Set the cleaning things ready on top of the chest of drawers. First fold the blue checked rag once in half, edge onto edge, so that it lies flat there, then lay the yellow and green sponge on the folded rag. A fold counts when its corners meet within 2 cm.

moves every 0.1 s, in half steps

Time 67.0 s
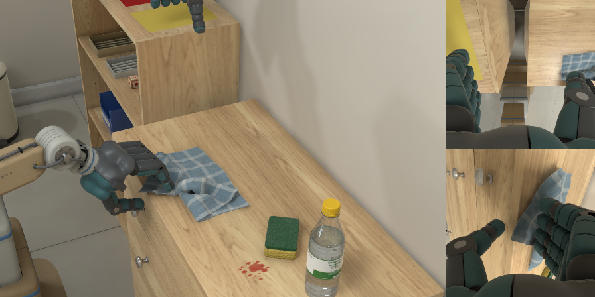C535 R456734541557571541558430541054t500458680i543539683m514539683r486539683l457539683e349685468 L475664637501600501544500410156t500597680i543407683m514407683r486407683l457407683e392615640

R493486495502500498500 L490498501
R491482495t500505500i500496500m500496500r500496500l500496500
R492480497t500505500i500496500m500496500r500496500l500496500 L488496501
R494478499t500505500i500496500m500496500r500496500l500496500
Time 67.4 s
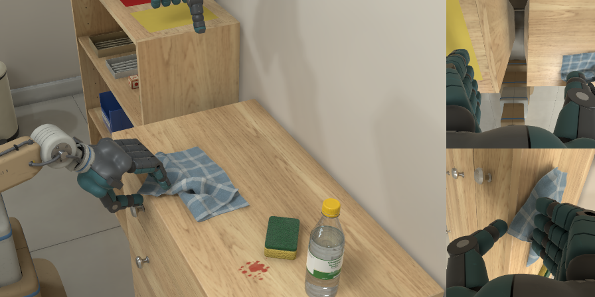C535 R455731540558570542557429541044t500464681i543533683m514533683r486533683l457533683e349681464 L475663637501600501544500410156t500597680i543407683m514407683r486407683l457407683e392614640

R494480499t500505500i500496500m500496500r500496500l500496500
R496482498t500505500i500496500m500496500r500496500l500496500
R496482500t500505500i500496500m500496500r500496500l500496500
R498484500t500505500i500496500m500496500r500496500l500496500
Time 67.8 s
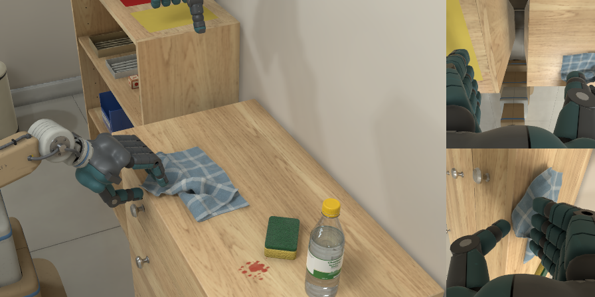C535 R455728540558570542557429541034t500469680i543529683m514529683r486529683l457529683e351678461 L475664637501600501544500410156t500597680i543407683m514407683r486407683l457407683e392614640

R500488502t500505500i500496500m500496500r500496500l500496500
R502490504t500505500i500496500m500496500r500496500l500496500
R502492504t500505500i500496500m500496500r500496500l500496500
R502494504t500505500i500496500m500496500r500496500l500496500
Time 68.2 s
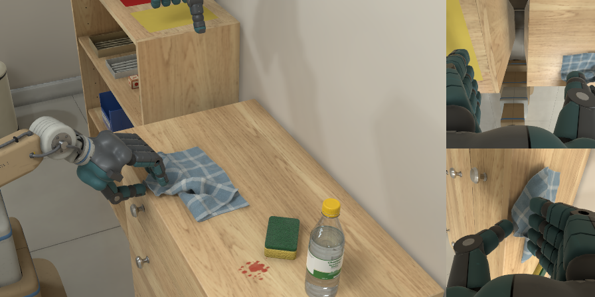C535 R456726540558570542557429541024t500474680i543524683m514524683r486524683l457524683e352677461 L475664637501600501544500410156t500597680i543407683m514407683r486407683l457407683e392614640

R502496504t500505500i500496500m500496500r500496500l500496500
R500498502t500505500i500496500m500496500r500496500l500496500
R496500500t500505500i500496500m500496500r500496500l500496500
R494502501t500505500i500496500m500496500r500496500l500496500
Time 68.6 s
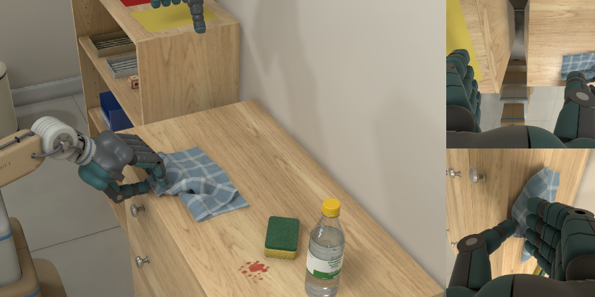C535 R456727541558570542557429541015t500479680i543519683m514519683r486519683l457519683e353678462 L475664637501600501544500410156t500597680i543407683m514407683r486407683l457407683e392614640

R494502499t500505500i500496500m500496500r500496500l500496500
Rt500505500i500496500m500496500r500496500l500496500
R496498498t500505500i500496500m500496500r500496500l500496500
Rt500505500i500496500m500496500r500496500l500496500
